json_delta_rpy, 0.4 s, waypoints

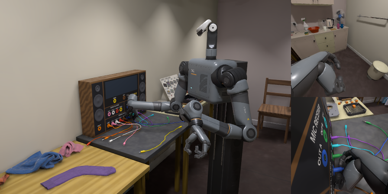R 386 -631 48, 48 -45 -75, -87 -15 -47, 10, tips 18 27 107, 26 65 109, 6 43 76, -13 40 68. L 427 407 209, 53 11 -84, 39 -91 13, 10, tips 18 -28 107, 26 -64 109, 6 -44 75, -13 -40 67. Base. Camera 944 1168 702, -36 -90 -25, -93 37 -1

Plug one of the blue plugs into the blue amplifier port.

{"right": {"position": {"x": -18.3, "y": 27.8, "z": 38.6}, "rotation": {"roll": -0.4, "pitch": 3.1, "yaw": 6.2}, "thumb": {"thumb_x": -0.4, "thumb_y": 0.0, "thumb_z": 0.2}, "index": {"index_x": 0.2, "index_y": 0.1, "index_z": 0.3}, "middle": {"middle_x": 0.0, "middle_y": 0.9, "middle_z": -0.6}, "ring": {"ring_x": 0.0, "ring_y": -0.4, "ring_z": -0.1}}, "left": {"position": {"x": -0.1, "y": -1.1, "z": 0.6}, "grip": 0.10, "thumb": {"thumb_x": 0.2, "thumb_y": 0.2, "thumb_z": 0.1}, "index": {"index_x": 0.3, "index_y": 0.1, "index_z": 0.0}, "middle": {"middle_x": 0.0, "middle_y": -0.1, "middle_z": 0.7}, "ring": {"ring_x": 0.0, "ring_y": -0.2, "ring_z": 0.2}}, "base": {"forward": -0.3, "left": 0.0, "turn_left": -0.1}}
